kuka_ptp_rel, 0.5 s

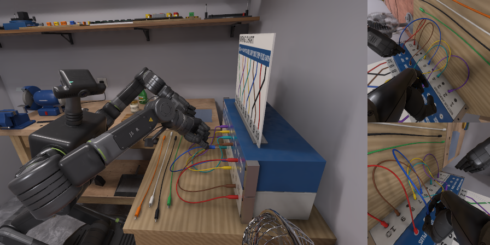R joints 135 40 -97 94 94 -55 -56, 641 -131 167, 80 -20 -56, 2 95 -31, 1, tips 18 35 106, 20 57 108, 6 45 63, -10 44 55, -22 42 51. L joints 146 35 -102 107 81 -68 -19, 573 121 175, 68 49 -55, -35 87 34, 12, tips 18 -28 106, 18 -66 108, 6 -43 75, -10 -40 66, -21 -39 60. Torso joints 136. Base. Camera 612 -694 513, -9 91 -41, 100 8 -4

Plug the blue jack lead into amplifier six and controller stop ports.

R: PTP_REL {A1 -3.12, A2 -0.95, A3 1.35, A4 -3.18, A5 2.04, A6 3.05, A7 -3.90}
R: GRIP(0.0)
L: PTP_REL {A1 5.59, A2 10.95, A3 -1.75, A4 5.08, A5 0.24, A6 -7.12, A7 2.67}
L: GRIP(11.8)
